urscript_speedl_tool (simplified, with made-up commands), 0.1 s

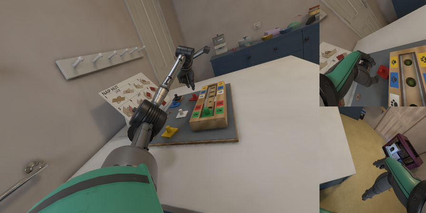R 287 32 -39, 0 100 0, 94 0 33, 96, tips 15 -12 123, 21 106 124, 4 106 125, -13 107 122, -28 104 102. L 109 193 733, -2 99 13, 9 13 -99, 36, tips 14 -21 124, 24 -73 126, 6 -72 125, -10 -40 66, -21 -39 60. Base. Head 72 11. Camera 291, -13 30 94, 92 38 0

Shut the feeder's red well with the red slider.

right: speedl(in_tool([0.000, 0.000, 0.000, 0.00, 0.00, 0.00]), a=5)
right: rq_move(0)
right: set_thumb([0.000, 0.000, 0.000])
right: set_index([0.000, 0.000, 0.000])
right: set_middle([0.000, 0.000, 0.000])
right: set_ring([0.000, 0.000, 0.000])
right: set_little([0.000, 0.000, 0.000])
left: speedl(in_tool([0.011, -0.013, 0.097, 0.06, 0.03, -0.07]), a=5)
left: rq_move(158)
left: set_thumb([0.000, 0.000, 0.000])
left: set_index([0.000, 0.000, 0.000])
left: set_middle([0.000, 0.000, 0.000])
left: set_ring([0.000, 0.000, 0.000])
left: set_little([0.000, 0.000, 0.000])
set_base([0.000, 0.000, 0.00])
set_head([0.00, 0.00])
